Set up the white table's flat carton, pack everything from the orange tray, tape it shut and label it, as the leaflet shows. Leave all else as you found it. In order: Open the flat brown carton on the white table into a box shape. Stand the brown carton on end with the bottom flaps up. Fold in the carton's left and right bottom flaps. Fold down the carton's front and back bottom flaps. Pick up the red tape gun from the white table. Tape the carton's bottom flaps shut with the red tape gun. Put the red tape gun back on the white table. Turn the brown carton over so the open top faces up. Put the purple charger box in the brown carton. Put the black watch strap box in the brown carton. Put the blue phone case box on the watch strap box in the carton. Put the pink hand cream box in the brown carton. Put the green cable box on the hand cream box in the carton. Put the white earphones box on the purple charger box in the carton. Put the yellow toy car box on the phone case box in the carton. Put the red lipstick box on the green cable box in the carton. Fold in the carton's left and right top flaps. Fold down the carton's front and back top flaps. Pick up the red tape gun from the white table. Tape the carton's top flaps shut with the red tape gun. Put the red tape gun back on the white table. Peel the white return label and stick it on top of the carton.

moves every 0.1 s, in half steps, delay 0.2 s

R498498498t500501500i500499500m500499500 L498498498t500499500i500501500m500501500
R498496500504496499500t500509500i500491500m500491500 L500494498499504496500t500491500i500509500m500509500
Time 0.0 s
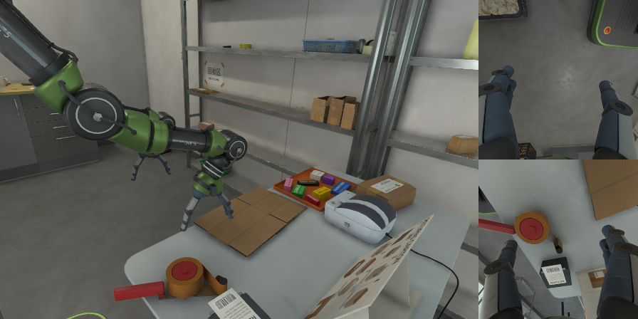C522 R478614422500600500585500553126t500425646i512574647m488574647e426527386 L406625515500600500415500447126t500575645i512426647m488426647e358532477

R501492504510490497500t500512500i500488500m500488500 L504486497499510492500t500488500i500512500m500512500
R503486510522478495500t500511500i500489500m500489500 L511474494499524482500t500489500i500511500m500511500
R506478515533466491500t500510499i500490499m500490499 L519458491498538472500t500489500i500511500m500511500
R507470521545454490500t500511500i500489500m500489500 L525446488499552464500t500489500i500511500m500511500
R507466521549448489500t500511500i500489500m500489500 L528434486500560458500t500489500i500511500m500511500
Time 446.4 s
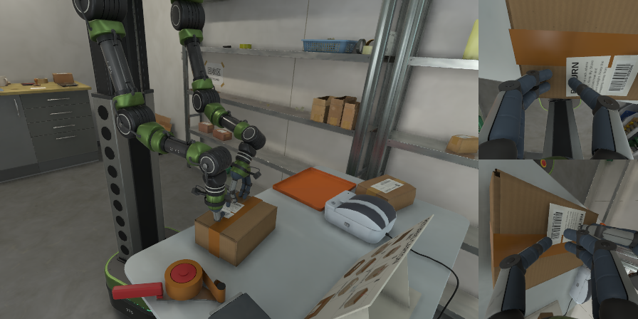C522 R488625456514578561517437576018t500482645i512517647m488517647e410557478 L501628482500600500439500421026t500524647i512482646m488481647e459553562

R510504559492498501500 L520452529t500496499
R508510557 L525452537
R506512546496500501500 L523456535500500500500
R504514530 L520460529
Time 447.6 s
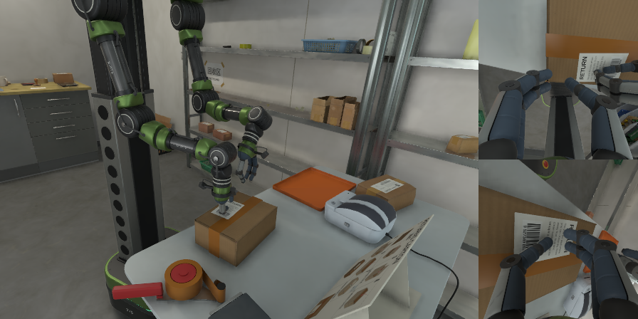C522 R490629469512581558516441579016t500483645i512517647m488517647e408557483 L508612491500600500441500419020t500519646i512482646m488482647e458554567

hold
Rt500497501
hold
R498494498t500496502 L501494506
R497484492t500495502i500501500m500501500 L506488511t500501500i500499500m500500499
R495466480t500485501i500509500m500509500 L513478520t500509500i500491500m500491499
R492446469t500477500i500518500m500517500 L520466529t500517500i500482500m500483500
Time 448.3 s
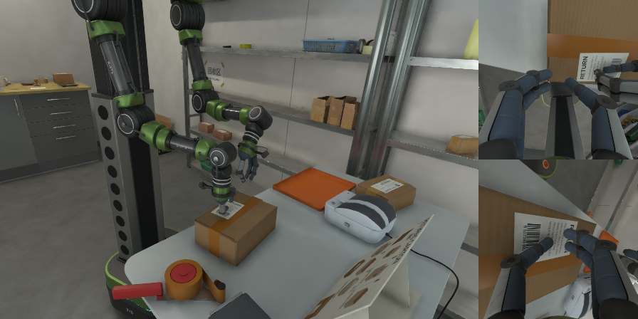C522 R490629469512581558516441579017t500483645i512517647m488517647e408558483 L508612491500600500441500419020t500519646i512482646m488482647e458555568

R490432461t500484499i500517500m500517500 L523458537t500516500m500484500
R490424457t500492499 L528454542
R490424457 L528454542
R490426457t500501500 L528454540
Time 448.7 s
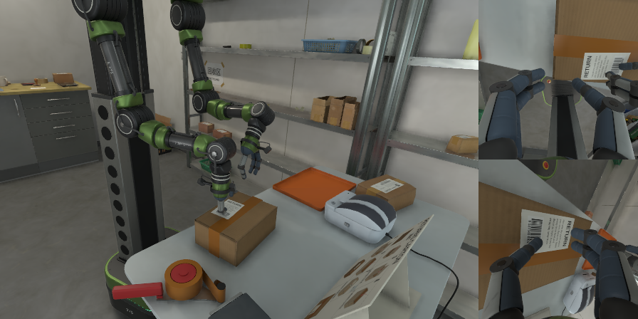C522 R489621464512581558516441579052t500463646i512532647m488532647e407558482 L511607495500600500441500419050t500534646i512467647m488468647e459555569

R491436463 L523460535
R492450473 L518468528
R494468485 L511480519
hold
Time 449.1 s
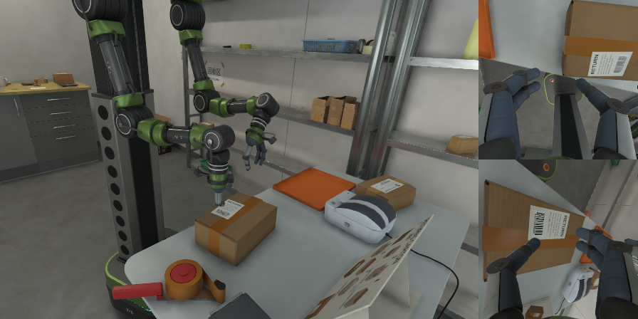C522 R488610457512581558516441579055t500463646i512535647m488536647e408557480 L516600501500600500441500419055t500537646i512464646m488465646e460555571

R498492498
hold
hold
hold
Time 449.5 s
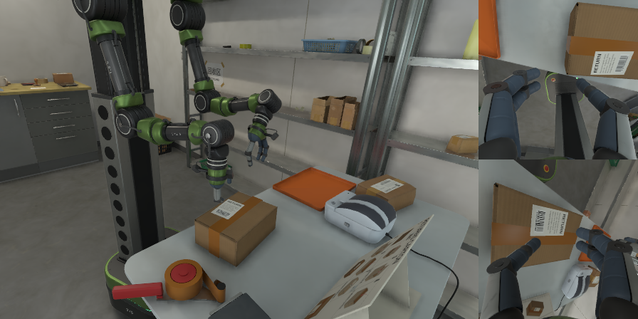C522 R488607456512581558516441579055t500463646i512535647m488536647e409557480 L517598503500600500441500419055t500537646i512464646m488465646e460555571

hold
hold
hold
hold
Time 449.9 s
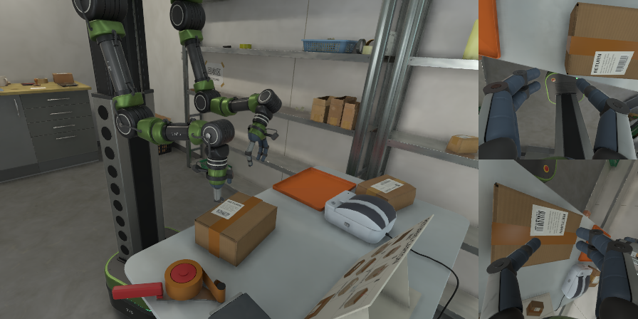C522 R488607456512581558516441579055t500464646i512535647m488536647e409557480 L517598503500600500441500419055t500537646i512464646m488465646e460555571

hold
hold
hold
hold
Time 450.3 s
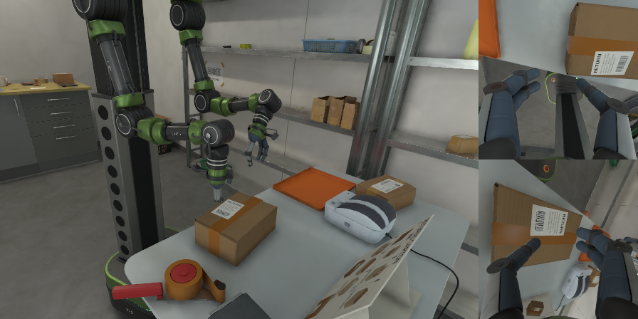C522 R488607456512581558516441579055t500464646i512535647m488536647e409557480 L517598503500600500441500419055t500537646i512464646m488465646e460555571

done
